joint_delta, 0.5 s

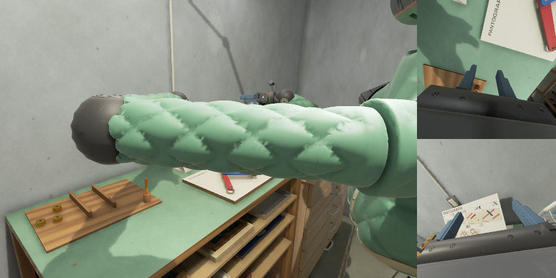R joints -28 57 47 127 49 -34 -146, 623 -667 1183, 100 -3 -7, -5 -97 -23, 110. L joints 92 17 -93 95 -89 87 -29, 747 -120 1011, 0 0 -100, -96 30 0, 44. Torso joints 685. Camera 307 676 1345, 35 -89 -28, -93 -37 0

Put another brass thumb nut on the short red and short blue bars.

R499500500499501501499500 L497574497457498502776500
